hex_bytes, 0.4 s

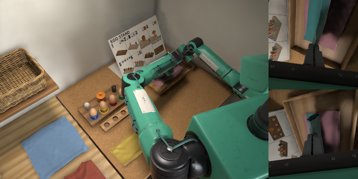R 306 979 1030, -30 90 31, 60 44 -67, 2. L 163 986 907, -30 91 30, 60 42 -68, 2. Base. Camera 1070, 1 79 62, 100 -1 0

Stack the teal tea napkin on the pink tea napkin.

8079488957D6803801FFF80594C89F7F78087FBFFF800800800
